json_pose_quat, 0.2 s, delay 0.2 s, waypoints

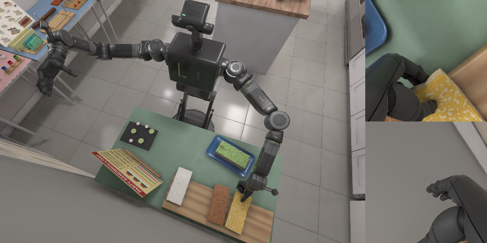R 478 -379 1473, 43 88 -18, 90 -43 5, 96, tips 15 -12 123, 21 106 124, 4 106 125, -13 107 122, -28 104 102. L 552 504 908, 74 -5 -67, 67 -4 74, 12, tips 15 -32 125, 24 -59 126, 6 -59 125, -10 -41 63, -21 -40 57. Base. Camera 684 214 1993, -38 -17 -91, -37 93 -2
{"right": {"position": [0.478, -0.379, 1.473], "rotation": [0.326, -0.640, -0.422, -0.553], "gripper": 0.096, "thumb": [0.015, -0.012, 0.123], "index": [0.021, 0.106, 0.124], "middle": [0.004, 0.106, 0.125], "ring": [-0.013, 0.107, 0.122], "little": [-0.028, 0.104, 0.102]}, "left": {"position": [0.552, 0.504, 0.908], "rotation": [0.298, 0.666, 0.625, 0.276], "gripper": 0.012, "thumb": [0.015, -0.032, 0.125], "index": [0.024, -0.059, 0.126], "middle": [0.006, -0.059, 0.125], "ring": [-0.010, -0.041, 0.063], "little": [-0.021, -0.040, 0.057]}, "base": [0.000, 0.000, 0.000]}

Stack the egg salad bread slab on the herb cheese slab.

{"right": {"rotation": [0.325, -0.641, -0.422, -0.553]}, "left": {"position": [0.558, 0.503, 0.949], "rotation": [0.295, 0.665, 0.627, 0.279], "gripper": 0.008, "thumb": [0.015, -0.034, 0.124], "index": [0.023, -0.057, 0.125], "middle": [0.006, -0.058, 0.124], "ring": [-0.010, -0.041, 0.065]}, "base": [0.000, 0.000, 0.001]}
